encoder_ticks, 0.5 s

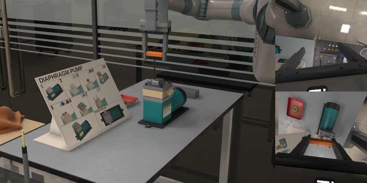R joints 82 53 -73 116 -90 102 162, 536 -285 282, 0 0 -100, -99 17 0, 79. L joints 8 123 14 115 129 -95 28, 377 460 533, 0 0 -100, 0 100 0, 128. Torso joints 789. Base. Camera 198 1347 640, 24 -93 -30, -97 -25 0
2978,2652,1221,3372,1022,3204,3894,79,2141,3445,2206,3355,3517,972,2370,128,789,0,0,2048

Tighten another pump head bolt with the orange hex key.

2990,2652,1217,3369,1034,3206,3338,69,2142,3445,2206,3354,3518,971,2369,128,788,0,0,2048
